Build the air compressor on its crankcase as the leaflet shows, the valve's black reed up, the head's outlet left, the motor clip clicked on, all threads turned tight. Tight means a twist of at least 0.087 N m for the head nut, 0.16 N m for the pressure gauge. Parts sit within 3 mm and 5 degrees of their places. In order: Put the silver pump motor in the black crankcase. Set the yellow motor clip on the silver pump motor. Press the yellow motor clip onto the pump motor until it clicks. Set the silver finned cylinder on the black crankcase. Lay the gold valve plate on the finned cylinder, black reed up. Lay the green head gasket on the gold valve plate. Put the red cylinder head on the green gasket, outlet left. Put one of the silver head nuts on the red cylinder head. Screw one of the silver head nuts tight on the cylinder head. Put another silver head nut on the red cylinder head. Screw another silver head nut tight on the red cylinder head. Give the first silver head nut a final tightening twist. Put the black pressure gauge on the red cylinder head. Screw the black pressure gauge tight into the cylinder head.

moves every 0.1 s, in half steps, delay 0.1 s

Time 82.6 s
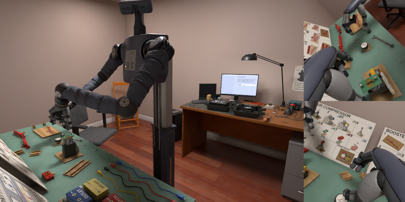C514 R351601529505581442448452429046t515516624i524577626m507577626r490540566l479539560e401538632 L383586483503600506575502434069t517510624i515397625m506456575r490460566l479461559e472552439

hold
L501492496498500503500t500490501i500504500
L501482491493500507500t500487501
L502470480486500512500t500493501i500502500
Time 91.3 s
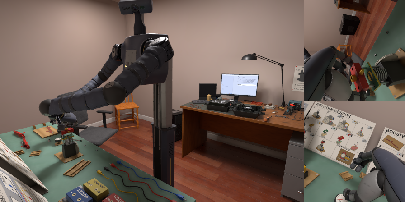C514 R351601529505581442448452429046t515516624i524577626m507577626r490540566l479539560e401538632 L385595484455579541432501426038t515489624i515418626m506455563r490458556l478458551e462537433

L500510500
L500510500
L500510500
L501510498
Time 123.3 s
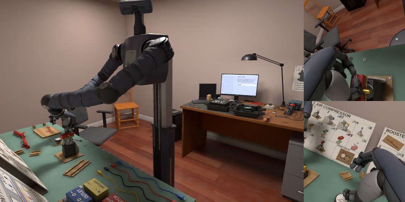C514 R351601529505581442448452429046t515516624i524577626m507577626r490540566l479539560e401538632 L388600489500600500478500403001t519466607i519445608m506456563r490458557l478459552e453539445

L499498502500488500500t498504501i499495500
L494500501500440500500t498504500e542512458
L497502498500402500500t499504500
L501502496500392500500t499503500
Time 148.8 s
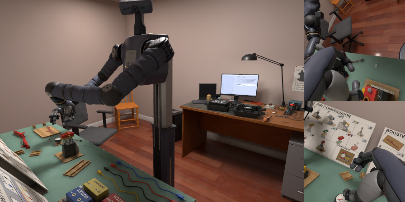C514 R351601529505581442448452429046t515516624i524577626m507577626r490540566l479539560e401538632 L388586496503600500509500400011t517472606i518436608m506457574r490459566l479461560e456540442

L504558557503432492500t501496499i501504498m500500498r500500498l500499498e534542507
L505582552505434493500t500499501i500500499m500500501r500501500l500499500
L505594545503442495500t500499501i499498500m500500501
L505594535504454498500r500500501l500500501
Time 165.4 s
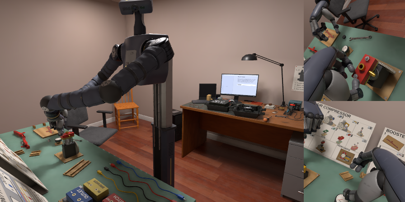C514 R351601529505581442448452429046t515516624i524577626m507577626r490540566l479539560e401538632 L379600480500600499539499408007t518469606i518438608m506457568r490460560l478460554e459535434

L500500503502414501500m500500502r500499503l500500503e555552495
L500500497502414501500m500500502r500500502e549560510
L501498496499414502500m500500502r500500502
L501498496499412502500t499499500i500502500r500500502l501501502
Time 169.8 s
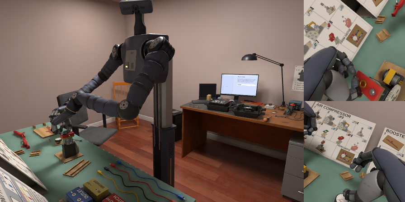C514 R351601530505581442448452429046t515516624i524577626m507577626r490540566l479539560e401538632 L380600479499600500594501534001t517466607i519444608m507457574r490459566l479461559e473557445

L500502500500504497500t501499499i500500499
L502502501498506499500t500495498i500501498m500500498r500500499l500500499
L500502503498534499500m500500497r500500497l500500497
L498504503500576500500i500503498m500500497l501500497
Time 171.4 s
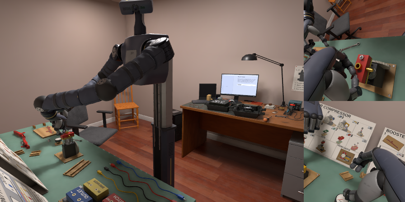C514 R351601529505581442448452429046t515516624i524577626m507577626r490540566l479539560e401538632 L380600481499600500490499400000t518466606i519445607m507456563r490458556l478458551e449534446

Lt499502500i499498500r500501501
Lt499504501i499496500
Lt499504501
L502498501498502499500t500502500i500497500
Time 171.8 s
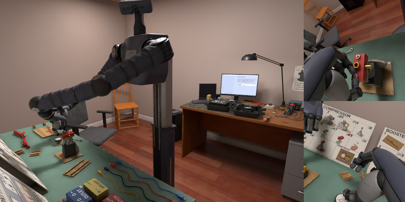C514 R351601529505581442448452429046t515516624i524577626m507577626r490540566l479539560e401538632 L379601481499600500477500403003t518468606i519443607m507457564r490459557l478459552e445531450

Lt500499499
hold
L503498500500502500500t500499500
L501496498500500500500
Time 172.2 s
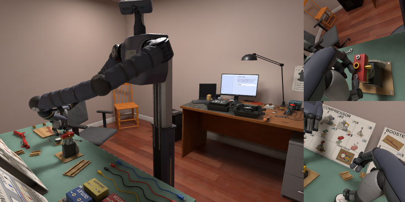C514 R351601530505581442448452429046t515516624i524577626m507577626r490540566l479539560e401538632 L379600481500600500476500403005t517469606i519440607m507457564r490459557l478459552e445531451

L500496497500466500500i499499500
L500498497500424500500
L501500496502406501500i499498500m500500503r500500502l501500502e579526413
L501498496502404501500m500500506r500500504
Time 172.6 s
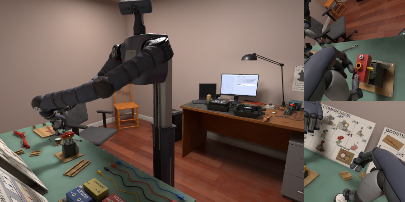C514 R351601530505581442448452429046t515516624i524577626m507577626r490540566l479539560e401538632 L379600481500600499501499400006t517469606i518440607m507457564r490459557l478459552e451533443

L501500498502406501500m500500506r500501503l501501505
L500500503502412501500i500500501m499500506r500500502l500500503e556516459
L500500503500416503500r500500502l500500503e555544488
L500498500500416503500r500500502l500500502e554568514
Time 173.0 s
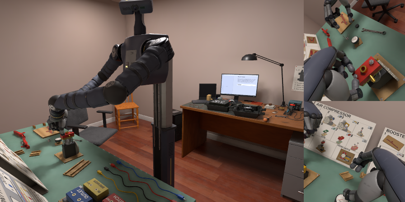C514 R351601529505581442448452429046t515516624i524577626m507577626r490540566l479539560e401538632 L379600480501600499565499424006t517469606i518438608m507457571r490459561l478460556e464536430

L501498496502412501500r500500502
L502500494500412500500m500499501r500500502
L501502496497406500500t500495500i500506500r500500503l501501501
L501504498498392499500
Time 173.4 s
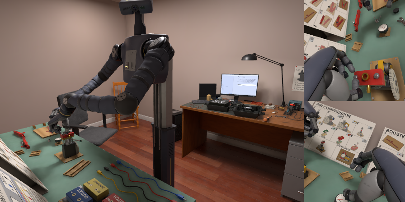C514 R351601529505581442448452429046t515516624i524577626m507577626r490540566l479539560e401538632 L380600479500600500597500477007t517469606i518438608m506457573r490459564l478460558e473549434

L502504501499410502500i501506499
L499502502499456502500t501502500i501506499
L498502499498492499500i501505500
Lt502501499i500501499
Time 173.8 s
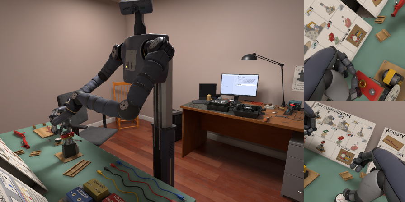C514 R351601530505581442448452429046t515516624i524577626m507577626r490540566l479539560e401538632 L380600479499600500594501534001t516466607i519445608m506456574r490459566l479461559e473558445

L502504501498504499500t501497499i500502498m500500499r500500499l500500499
L502502501498506499500t501496499m500500497r500500497l500500498
L500502503498530499500t501496499i501503499l500500497
L498504503500572497500t501496498i501505497m500500497r500500497
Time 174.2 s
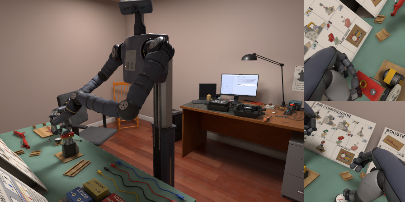C514 R351601529505581442448453429046t515516624i524577626m507577626r490540566l479539560e401538632 L380600479500600500595500532001t517467606i519446608m506456573r490459565l479461559e473557445

L498504503501596498500m500500497r500500497l501499498
L498504503503598500500t501495498i501506497m500500497r500500497l501499498
L498504503500594500500t501495497i501507496m500500497r500500497l500499498
L498504503500588500500t500494497m500500497r500500497l500500498
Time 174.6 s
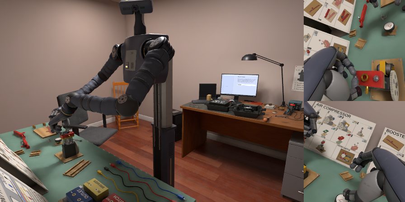C514 R351601529505581442448452429046t515516624i524577626m507577626r490540566l479539560e401538632 L380600480501600499596499471000t517466606i519445608m506456569r490459561l479460555e473549434

L499504502500584500500e461458492
L499504502503586500500m500500497r500499498l500499498
L498504503503590500500
L498504503503594500500e434478549
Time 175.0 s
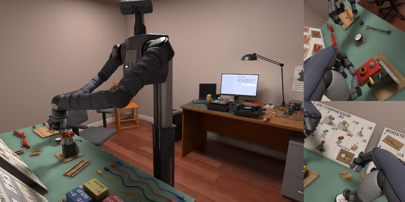C514 R351601530505581442448452429046t515516624i524577626m507577626r490540566l479539560e401538632 L380600480500600499560499420000t517466606i519445608m506456565r490459558l479460553e465540433

L499504504500600500500m500499498r499499499l500499499
L499504504500602500500t500495497i501506497m500499499
L499504504501574498500t500498499i500502499r500500499e434466573
L499504502501536498500t500501500i500499500m500501501r501501501l500501501
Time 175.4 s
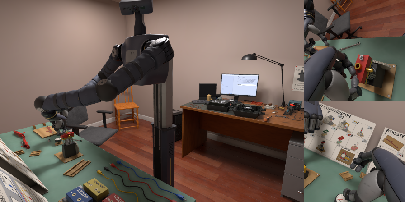C514 R351601529505581442448452429046t515516624i524577626m507577626r490540566l479539560e401538632 L380600481499600499501499400001t518466606i519445608m506455563r490458557l478458551e449534445

L499502502500516500500t499502500i500498500
L502498501500506500500t499504500i499496500
L501498498500470500500t499504500i499496500
L500498497500428500500t500502500e559520424
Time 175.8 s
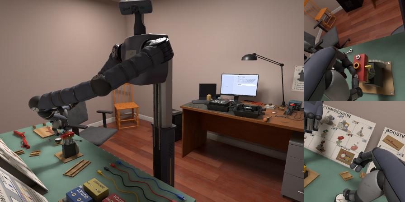C514 R351601529505581442448452429046t515516624i524577626m507577626r490540566l479539560e401538632 L380600481499600500475500403003t518468606i519443607m506456564r491459558l478459552e445531451

L501500496500406500500t500499500i499496500m500500504r500501502l500500502
L502498497502404501500m500500506r500502503l501501504
L501498498502406501500m500501507r499500505l500501503
L500498500502410501500m500500506r499500504l500500503e555514458
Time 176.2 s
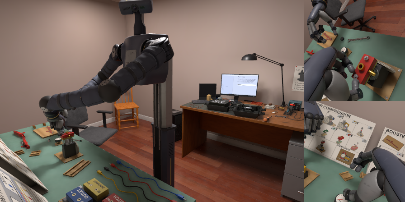C514 R351601529505581442448452429046t515516624i524577626m507577626r490540566l479539560e401538632 L379600480500600499526499403007t517469606i518439607m506456566r491460559l478459553e458535435

L500500503502416501500m500501503l500500502e555540485
L500500500502416501500m500500502r500500502e551558507
L501500496500412500500m500499502r500500502l500500502
L501498496500412500500r500500502
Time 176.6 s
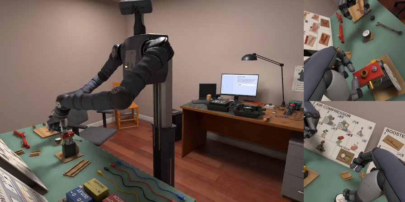C514 R351601530505581442448452429046t515516624i524577626m507577626r490540566l479539560e401538632 L379600480500600500584500446006t517469606i518437608m506457573r490460564l478460557e470543431

L502500497499406502500t500495500i500505500l501501502
L501504498497394500500
L501504498497408500500i500505500
L500502500499452502500t501502500i501505500
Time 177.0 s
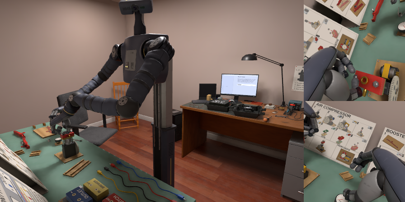C514 R351601529505581442448453429046t515516624i524577626m507577626r490540566l479539560e401538632 L380600479500600500600500503004t517467606i518440608m506456574r490460566l479461560e473554440

L498504499498488499500i501505500
L500504500500502497500i500505500
L502504501500504497500t501500500i500500499
L502502501498506499500t501497499i500501498m500500499r500499499l500500499
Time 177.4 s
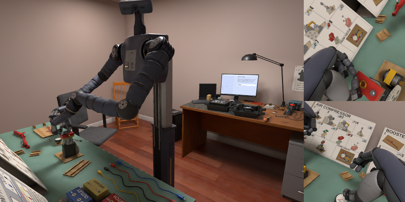C514 R351601529505581442448452429046t515516624i524577626m507577626r490540566l479539560e401538632 L380600479500600500594500533002t517468606i519446608m506456574r490460566l479461560e473557445

L500502503498526499500t501496499i501502498m500500497r500499498l500500497
L498502503500566500500i501503499r500500497
L498504503500594500500t501497499i501505498m500500497r500500497l501500497
L497504500500596500500t501496498m500500497r500500497
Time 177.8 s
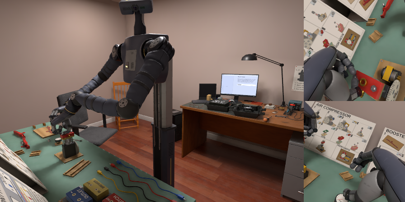C514 R351601530505581442448452429046t515516624i524577626m507577626r490540566l479539560e401538632 L380600480500600499600500509001t517466606i519445607m506456572r490460564l479461557e473554440

L497504500501590498500i501506497m500500497r500500497l501499498
L497504500501586498500t501495497m500500497r500500497l500500498
L497504500500584500500e463456491
L497504500502584501500i500507497m500500497r500499497l500499498
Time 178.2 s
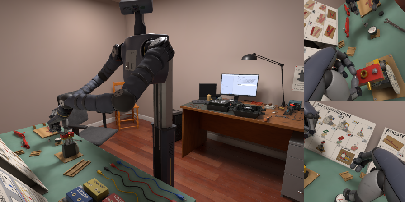C514 R351601529505581442448452429046t515516624i524577626m507577626r490540566l479539560e401538632 L380600480500600499583499444000t517466606i520445607m506456568r490460560l479460555e469543431

L498504503501588498500
L498504503501594498500t500494497i501506497m500500497l500499498
L498504503501600498500
L499504504501604498500m500500498r500499499
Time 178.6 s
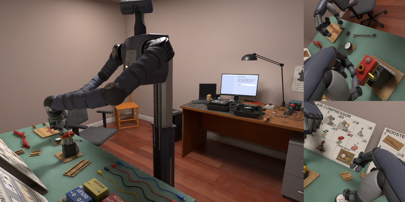C514 R351601529505581442448452429046t515516624i524577626m507577626r490540566l479539560e401538632 L380600480500600499532499405000t518466606i519445608m507456565r490459558l479459552e459538437

L500504503501582498500t500497499i500503499m500499500e427462576
L500504503501542498500t500501500i499500500m500500501r500500501l500500501
L499504502500514500500t499502500i499498500r500501501
L502502501t499504501i499497500
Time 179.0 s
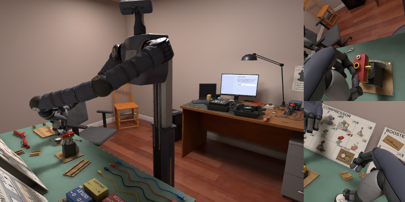C514 R351601530505581442448452429046t515516624i524577626m507577626r490540566l479539560e401538632 L379600481499600500478500402001t519466606i519445607m507455564r490458557l478459552e445531450

Lt500505501i500496500
Lt500503500
Lt500499499i500498500
Li499498500
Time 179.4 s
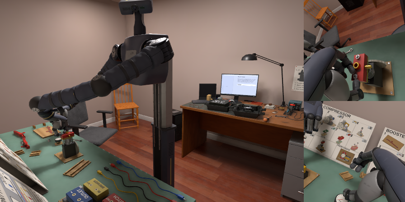C514 R351601529505581442448452429046t515516624i524577626m507577626r490540566l479539560e401538632 L380601481499600500476500403007t518471607i519442607m507456565r491459558l478459553e445531450

Lt500498500
L503500500
hold
hold
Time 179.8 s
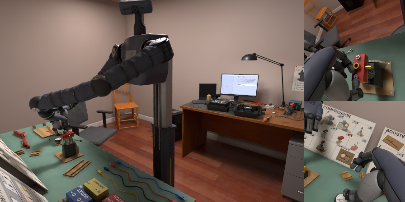C514 R351601529505581442448452429046t515516624i524577626m507577626r490540566l479539560e401538632 L380601481499600500476500403006t518469606i518440607m507456565r491459558l478459553e445532450

hold
L502498501500504500500
L502496501500498500500i500501501
L500496497500460500500
L499498494500418500500
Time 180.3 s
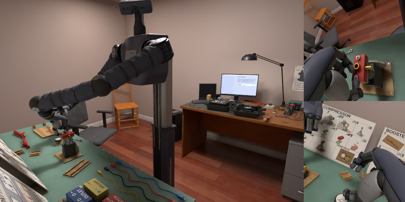C514 R351601529505581442448452429046t515516624i524577626m507577626r490540566l479539560e401538632 L380600481499600500476500403006t518469606i518440608m507456565r491459558l478459553e445531450

L501500496500402500500i500499500m500500501
L502498497502404501500i500498500m500501505r500500502l500500502e571514430
L501498498502408501500m500500506r499499504l500500503
L499500502502410501500i500498500m500500506r499500504l500501503e556524466
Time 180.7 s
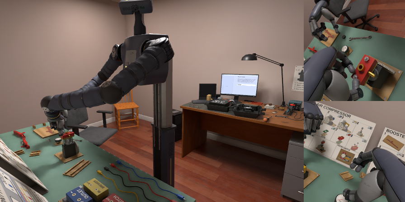C514 R351601529505581442448452429046t515516624i524577626m507577626r490540566l479539560e401538632 L380600480500600499539499408006t518469606i518439608m507456566r491459558l478459553e460536435

L499500502500412503500m500500505r500500504l500500502e558558497
L501498498500412503500r500500502l500500502e554572521
L501498496499410502500r500500502
L501500496500408500500t499496500i500504500r500501503l501501503
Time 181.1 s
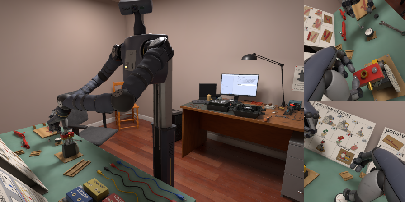C514 R351601530505581442448453429046t515516624i524577626m507577626r490540566l479539560e401538632 L380600480500600500587500451007t518469606i518437608m507457574r490459563l478460557e471546433

L500502497500398500500t499495500i500505500
L501504498497392500500i501506500
L502502501497428500500t500502500i501506500
Li501506500
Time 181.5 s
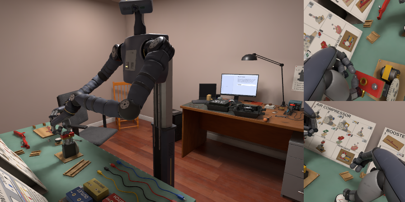C514 R351601529505581442448452429046t515516624i524577626m507577626r490540566l479539560e401538632 L380600479500600501597500522001t517466607i518442608m507457574r490460566l479461559e474557444

L500504500498498499500t502501500i500501499
L500504500498504499500t502498499i500502498m500500499r500500499l500500499
L502502501498506499500t502496498i501502497m500500497r500500497l500500498
L500502503498510499500i500503498l501500497
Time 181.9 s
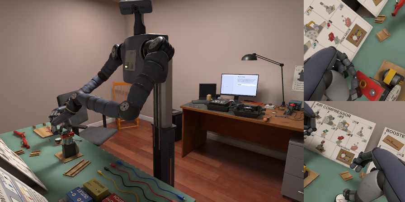C514 R351601529505581442448453429046t515516624i524577626m507577626r490540566l479539560e401538632 L380600479500600500595500533000t517467606i519446608m507457574r490460566l479461559e474559447

L498504503498546499500t501497499i501505498m500500497r500500497
L497504505501586498500t501496499m500500497r500500497l501499498
L498504503501600498500t501495498i501506497m500500497r500500497l500500498
L499504504501596498500i501507497m500500497r500500497l500500498
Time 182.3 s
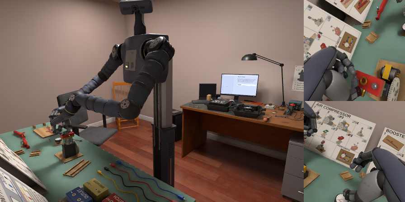C514 R351601530505581442448452429046t515516624i524577626m507577626r490540566l479539560e401538632 L380600479500600499600500500000t517466606i519445608m507457570r490460562l479461556e475554440

L499504504500592500500t501494497m500500497r500500497l500500498
L499504504500590500500t501493496m500500497l500499498
L499506504500588500500i501507496m500500497r500499498l500499498e454460499
L499506504501590498500m500499498
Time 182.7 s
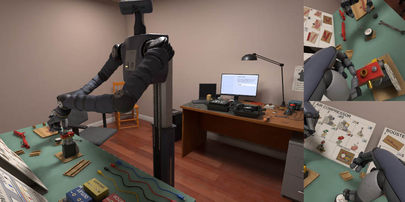C514 R351601529505581442448452429046t515516624i524577626m507577626r490540566l479539560e401538632 L380600480500600499577499437000t517466606i519445608m507456566r490460559l479460553e469544433

L499504504501594498500e437472536
L499504504503598500500m500499499r500499499l500499499
L499504504500606500500
L501504506500592500500t500496498i501504498
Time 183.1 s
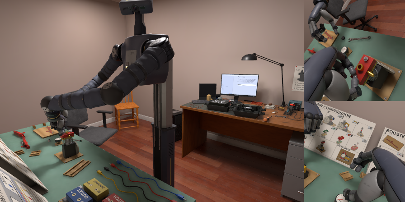C514 R351601529505581442448452429046t515516624i524577626m507577626r490540566l479539560e401538632 L380600480500600499520499402001t517466606i519445608m507455564r490459557l478459552e456537439

L499504504501554498500t499500500i500501500r500501501l500501501e451472556
L500502503501522498500t499502500i500499500m500500501
L500500503501510498500t499503500i499497500
L502498501500488500500t499504500i499495500
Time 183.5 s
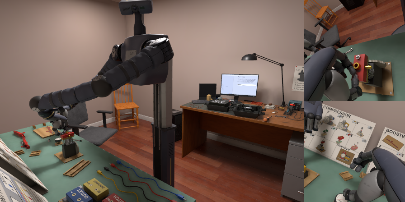C514 R351601530505581442448452429046t515516624i524577626m507577626r490540566l479539560e401538632 L380600481500600500477500403001t518466606i519445608m507455563r490460558l478459552e445532450

L500498500500442500500t500503500
L501500496500408500500t500501500i499495500m500501502r500500501l501500501e576526414
L502498494502402501500t501498500m500501505r500500503
L501498496500406503500i500498500m500501507r500501504l501502503
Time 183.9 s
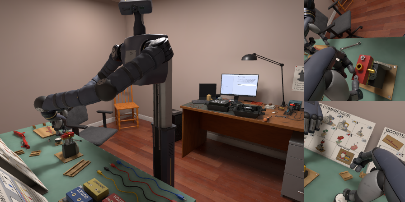C514 R351601530505581442448452429046t515516624i524577626m507577626r490540566l479539560e401538632 L379600481500600499512499401008t517470606i518440608m507456565r490460558l478460553e454535441

L500498500502410501500m500500506l500501505
L499498502502412501500m500500505r500500502e557536479
L500500500502412501500r500500502e557562506
L502500497500412500500r500500502l500500502
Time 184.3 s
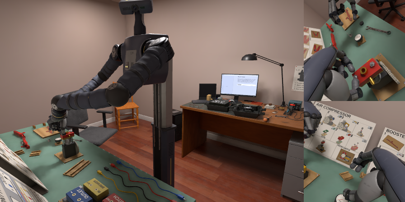C514 R351601529505581442448452429046t515516624i524577626m507577626r490540566l479539560e401538632 L379600480500600499572499430006t518468606i518438608m507457572r491461562l479461557e467540431

L501498496499412502500r500500502e529552528
L501502496499408502500t500495500i500505500r500499502
L501504498500396500500
L501504498498400499500i501505500
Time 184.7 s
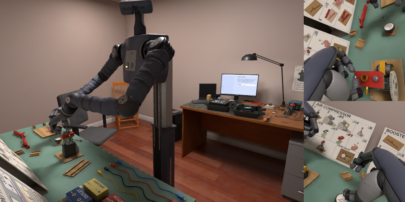C514 R351601529505581442448453429046t515516624i524577626m507577626r490540566l479539560e401538632 L380600480500600500599500489004t518467606i518439608m507457574r491460565l478461559e474552437

L500504500497442500500t500502500i500505500
Li501505500
L500504500498500499500i501505500
L502504501500504497500t502499499i500501499
